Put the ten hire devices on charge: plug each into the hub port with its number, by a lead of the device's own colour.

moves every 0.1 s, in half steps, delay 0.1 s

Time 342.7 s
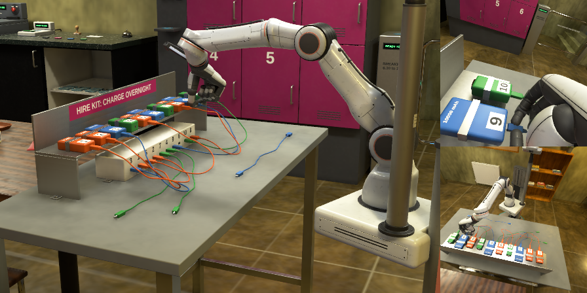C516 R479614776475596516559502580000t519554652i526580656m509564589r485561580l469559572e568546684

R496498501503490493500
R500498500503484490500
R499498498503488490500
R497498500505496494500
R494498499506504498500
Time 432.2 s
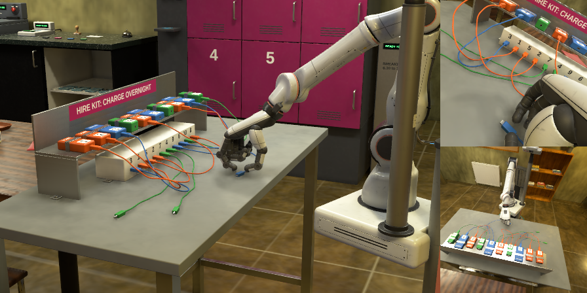C516 R516643677496598483405501530008t525545655i525588656m509562606r486557594l470555585e633524649

R501510502
R501502502
Ri499500500
hold
Rt500502500i500497500
Rt500505500i501495500
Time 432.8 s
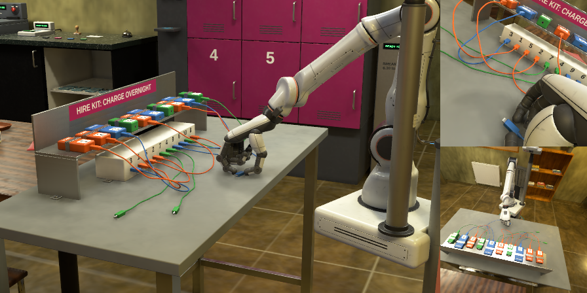C516 R516645677495598482405501531008t525546654i525588656m509562606r486557594l470555585e631524650

R502498499
Ri500495500
Rt499498500i500495500
Rt500506497i501492496m500500498r500500498l500501498
Rt502517491i503485490m500499495r500500496l501500496
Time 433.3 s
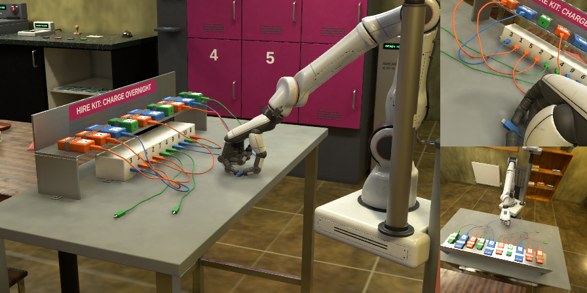C516 R516645677495598482405501531002t524549654i526581657m509562606r486557594l470555585e631524650

Rt504525486i505480486r500500496l501501496
Rt504523488m500500495r500500496l501501496
R501494502t504525487i505478487m500500495r500500496l501501496
R501486502r500501496
R500468500m500500496r500501496l500501497
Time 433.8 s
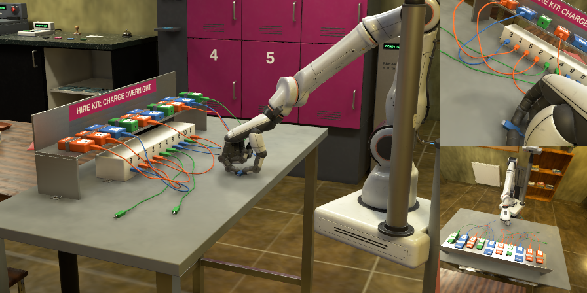C516 R516644677495598482405501531000t524551654i526580656m509561598r486557587l470557578e631524650

R500446500m500500496r500501496l500501497
R500424503500502500500
R497408507500506500500m500500496r500501496l500501497
R493408510500512500500
R485430518499524498500m500501497r499502498l500501498
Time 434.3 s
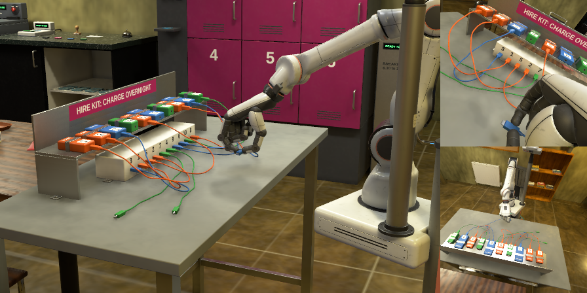C516 R515626678494598483406500534000t524551654i526580656m510562592r486558582l469558574e640526646

R478452525499532498500
R475466527500534497500m500502498r499502499l500501499
R474472528502536499500
R471474528500540500500
R470478531500544500500
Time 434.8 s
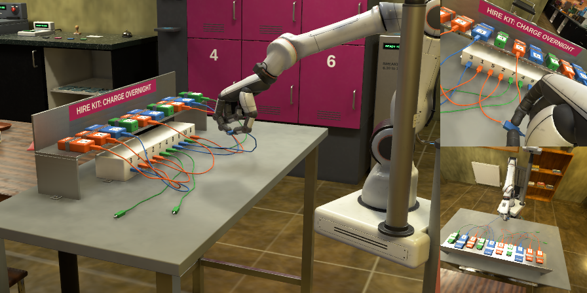C516 R509615685490598485421501561000t524551654i526580656m510564589r485560580l469560572e641526647

R468480535502550499500
R462478539503556500500
R455478544503562500500
R452482546502566499500
R450484547502566499500
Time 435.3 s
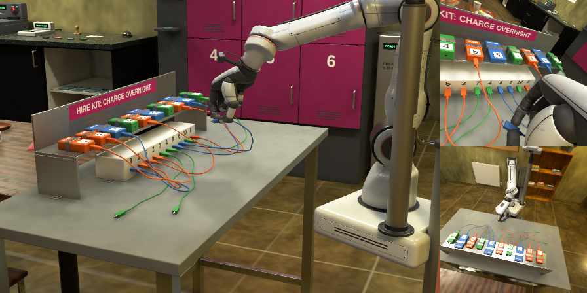C516 R500609694484598491456501590000t524552654i526580656m510564589r485560580l469560572e629524653

R450486547502566499500
R447488550502568499500
R444496549502566499500
R440506550500560497500
R439520545500548497500
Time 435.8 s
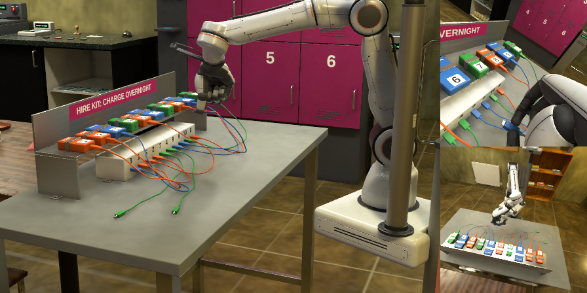C516 R486605708482598503517500599000t524552654i526580656m510564589r485560580l469560572e598526658

R447538535502526499500
R454542525
R465530517
R477516509t506525486r500501499
hold
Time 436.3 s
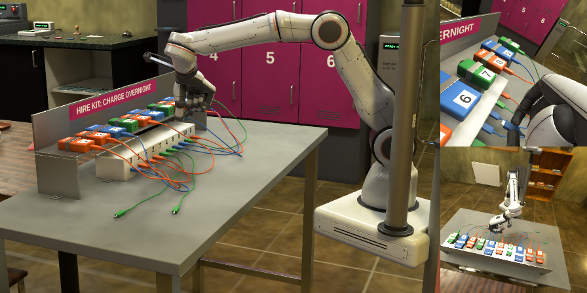C516 R471613717485599507539499592000t524552654i526580656m510564589r485560580l469560572e575536662

R500500500
hold
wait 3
R504498499
hold
hold
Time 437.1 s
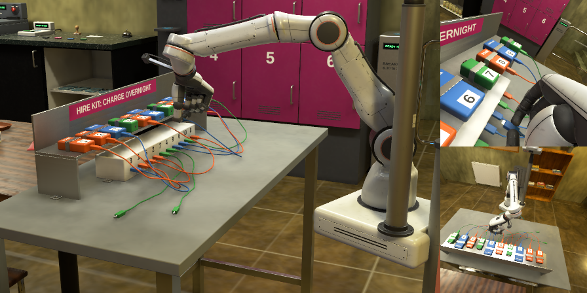C516 R471614718485599507538499592000t524552654i526580656m510564589r486561579l469560572e574537662

hold
R490496507499500498500
R478496513499498498500
R470500516498496497500
R469498515
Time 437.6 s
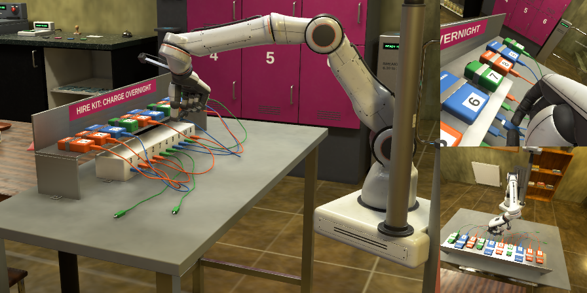C516 R468613719486599507538499592000t524552654i526580656m510564589r486561579l469560572e571538663

R470496514499498498500
R472496512500496497500
R481498511
R489498508
R497496502
